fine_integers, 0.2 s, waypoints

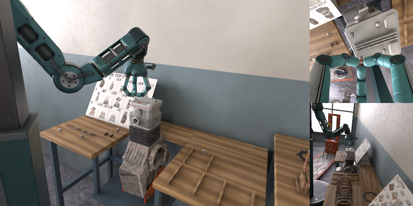R 180 -433 244, 0 0 -100, -98 17 0, 10, tips 0 -14 136, 12 7 136, -11 6 136. Base. Camera -592 -230 485, 89 -33 -32, -34 -94 4
18040,-43278,24391,-20176,24076,-16,1034,0,-1381,13624,1181,682,13634,-1123,648,13611,0,0,0

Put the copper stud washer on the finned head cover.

18070,-43236,24287,-20196,24066,-16,686,0,-1347,13552,974,578,13446,-932,553,13503,-32,0,3
